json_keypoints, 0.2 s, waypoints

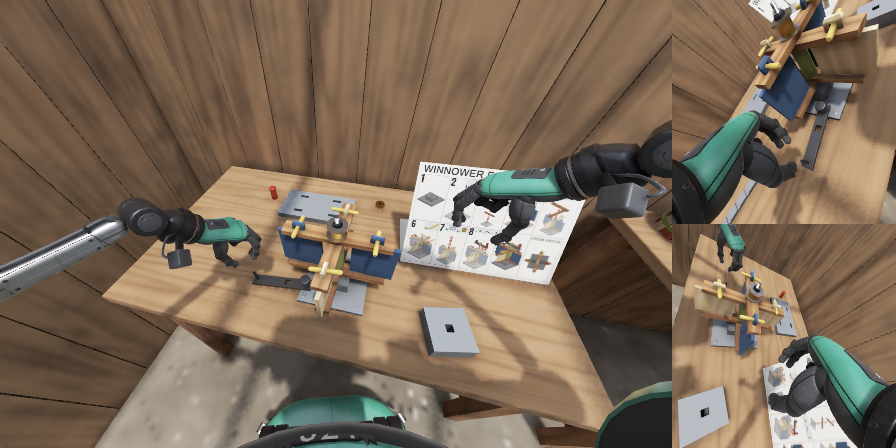R 381 -281 292, 0 1 -100, 76 64 0, 50, tips 15 14 124, 24 79 125, 6 79 125, -10 40 66, -22 39 59. L 448 199 139, -1 0 -100, -59 81 0, 29, tips 15 -26 124, 24 -69 125, 6 -70 125, -10 -40 66, -21 -39 59. Base. Head -3 41. Camera 122 -5 592, 69 -4 -73, -6 -100 1
{"right": {"points": [380.9, -281.5, 411.5, 354.2, -303.4, 291.4, 407.6, -258.3, 291.7], "thumb": [14.7, 14.4, 124.0], "index": [23.8, 79.3, 125.2], "middle": [6.1, 79.3, 124.9], "ring": [-9.7, 39.9, 66.0], "little": [-21.5, 39.2, 59.3]}, "left": {"points": [448.4, 198.8, 259.2, 433.3, 218.3, 139.2, 462.0, 178.9, 139.1], "thumb": [15.3, -25.6, 123.9], "index": [23.6, -68.7, 125.2], "middle": [6.3, -69.9, 125.1], "ring": [-10.1, -40.4, 66.0], "little": [-21.1, -38.6, 59.5]}, "base": [0.0, 0.0, 0.000], "head": [-0.059, 0.724]}

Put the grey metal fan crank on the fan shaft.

{"right": {"points": [380.5, -281.5, 411.4, 354.4, -303.6, 291.2, 407.8, -258.6, 291.6], "thumb": [14.8, 14.4, 124.0], "index": [23.8, 79.4, 125.2], "middle": [6.1, 79.4, 124.8], "ring": [-9.8, 39.8, 66.0], "little": [-21.3, 39.3, 59.4]}, "left": {"points": [460.6, 197.0, 219.8, 448.3, 218.0, 99.8, 473.4, 175.6, 99.9], "thumb": [14.7, -24.5, 124.4], "index": [23.6, -68.8, 125.8], "middle": [6.3, -68.0, 125.1], "ring": [-9.8, -39.9, 65.5], "little": [-21.3, -38.9, 60.2]}, "base": [0.0, 0.1, 0.001]}
